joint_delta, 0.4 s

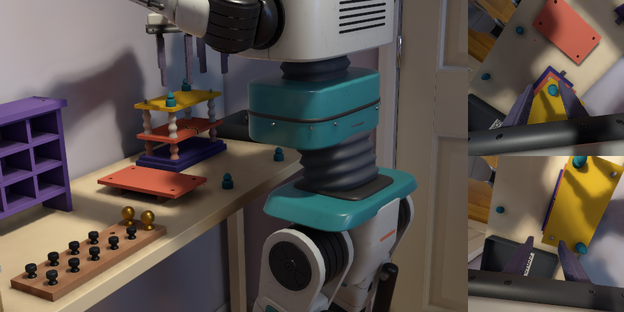R joints 112 36 -108 88 -72 86 119, 507 -195 237, -1 0 -100, 94 33 -1, 52. L joints 106 9 -97 82 107 -88 -141, 458 -9 239, 0 0 -100, 54 84 0, 52. Torso joints 394. Base. Camera -673 1049 510, 64 -71 -29, -75 -66 -4

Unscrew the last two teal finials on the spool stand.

R473368481239533515771500 L468474491422479506278501 B500500500
